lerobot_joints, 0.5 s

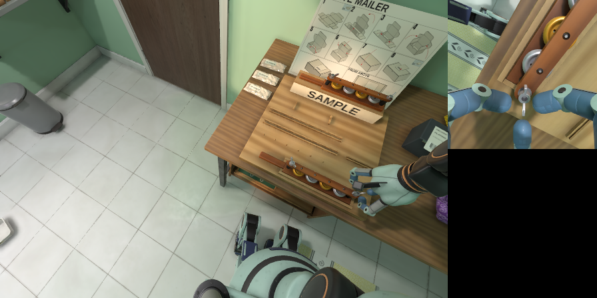R joints 24 -6 139 8 37 -20, 241 -113 99, 0 0 -100, 99 -16 0, 24, tips 0 -20 133, 17 10 132, -18 10 133. Torso joints 169. Base. Camera 37 227 615, 39 12 -91, 29 -96 0
{"j1.pos": 24.1, "j2.pos": -5.9, "j3.pos": 139.2, "j4.pos": 7.6, "j5.pos": 37.0, "j6.pos": -20.5, "grip.pos": 17, "thumb_x.pos": 0.0, "thumb_y.pos": -20.2, "thumb_z.pos": 132.8, "index_x.pos": 16.8, "index_y.pos": 9.8, "index_z.pos": 132.2, "middle_x.pos": -17.8, "middle_y.pos": 10.3, "middle_z.pos": 132.7, "t1.pos": 168.8, "forward.pos": 0.0, "left.pos": 0.0, "turn_left.pos": 0.0}

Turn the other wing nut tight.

{"j1.pos": 24.0, "j2.pos": -5.8, "j3.pos": 139.1, "j4.pos": 7.4, "j5.pos": 37.0, "j6.pos": -82.9, "grip.pos": 17, "thumb_x.pos": 0.0, "thumb_y.pos": -20.9, "thumb_z.pos": 132.7, "index_x.pos": 16.8, "index_y.pos": 10.0, "index_z.pos": 132.2, "middle_x.pos": -17.7, "middle_y.pos": 10.8, "middle_z.pos": 133.2, "t1.pos": 168.8, "forward.pos": 0.0, "left.pos": 0.0, "turn_left.pos": 0.0}
